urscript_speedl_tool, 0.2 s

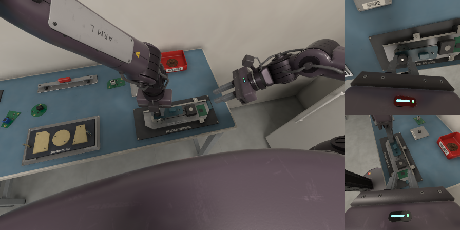R 162 488 331, -72 69 3, 5 0 100, 28. L -59 545 296, 0 100 0, 100 0 -5, 27. Base. Head -14 62. Camera 614, 0 89 46, 100 0 0

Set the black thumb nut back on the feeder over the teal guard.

speedl(in_tool([0.000, 0.003, 0.002, 0.00, 0.00, 0.00]), a=5) # right
rq_move(191) # right
speedl(in_tool([0.002, 0.000, 0.001, 0.02, 0.02, 0.02]), a=5) # left
rq_move(159) # left
set_base([0.000, 0.000, 0.00])
set_head([0.00, 0.00])
